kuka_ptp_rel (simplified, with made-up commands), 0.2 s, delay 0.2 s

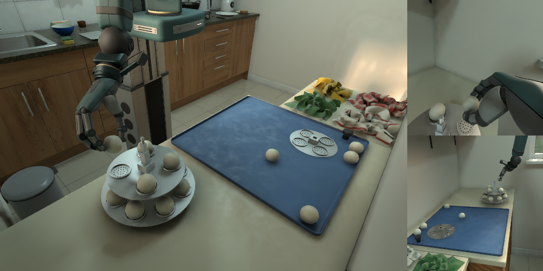R joints 66 46 115 -31 40, 329 -528 184, 49 -14 -86, -13 -99 9, 33, tips 15 22 124, 21 70 125, 4 70 125. Torso joints 827. Base. Camera 701 -770 494, -40 70 -59, 85 52 3

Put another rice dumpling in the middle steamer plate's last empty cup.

PTP_REL {A1 0.07, A2 2.96, A3 -1.25, A4 -1.74, A5 -0.03}
GRIP(18.2)
